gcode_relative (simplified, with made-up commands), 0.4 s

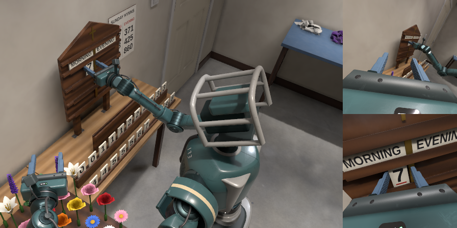R 728 -187 406, 99 -17 0, -17 -99 0, 58. L 461 334 479, 67 -74 -3, -74 -67 0, 62. Base. Camera -33 686 1212, 27 -68 -68, -87 -47 13

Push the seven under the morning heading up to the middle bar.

T1 G91 G1 X0.1 Y-6.7 Z0.3 A0.1 B0.0 C-0.1 S58.0
T2 G91 G1 X0.3 Y-0.1 Z-0.3
